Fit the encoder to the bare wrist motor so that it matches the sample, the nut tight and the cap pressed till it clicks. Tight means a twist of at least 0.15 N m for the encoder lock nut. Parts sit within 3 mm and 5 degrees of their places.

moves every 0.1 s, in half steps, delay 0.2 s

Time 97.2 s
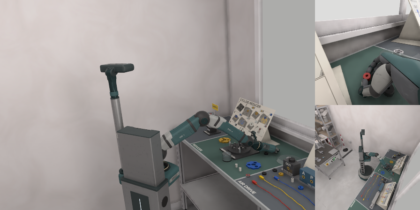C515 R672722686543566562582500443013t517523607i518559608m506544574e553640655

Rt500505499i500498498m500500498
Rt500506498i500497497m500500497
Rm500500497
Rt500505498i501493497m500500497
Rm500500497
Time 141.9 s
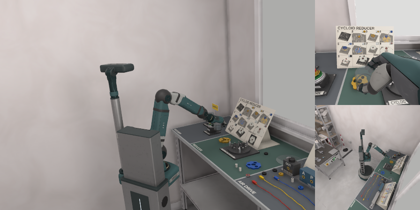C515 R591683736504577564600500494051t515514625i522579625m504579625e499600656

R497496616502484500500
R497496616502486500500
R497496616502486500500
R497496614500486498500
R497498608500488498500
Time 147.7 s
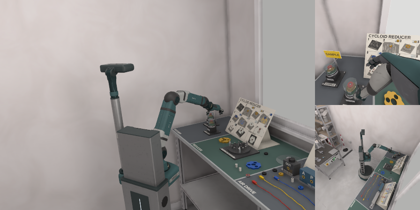C515 R592674776492577564599500512087t515496624i521598626m504598626e510610675

hold
hold
hold
hold
hold
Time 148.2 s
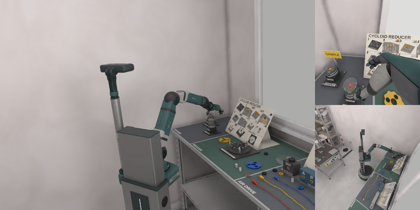C515 R592674776492577564599500512087t515496624i521598626m504598626e510610675

done
